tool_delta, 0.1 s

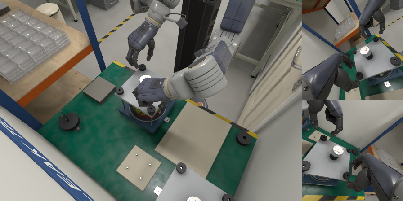R -42 498 501, -6 100 -4, -79 -7 -61, 44, tips 15 17 124, 23 76 125, 6 76 125, -10 40 66, -21 39 59. L -4 486 309, -6 100 3, 90 7 -43, 44, tips 15 -18 124, 24 -76 125, 6 -77 125, -10 -40 66, -21 -39 60. Base. Camera 691, -1 84 54, 100 2 0

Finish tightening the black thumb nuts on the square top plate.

R500501502500501483491t500503500i500498500m500499500r500499500l500499500 L512517486499500485491t500497500i500502500m500501500r500499500l500500499 B500500500
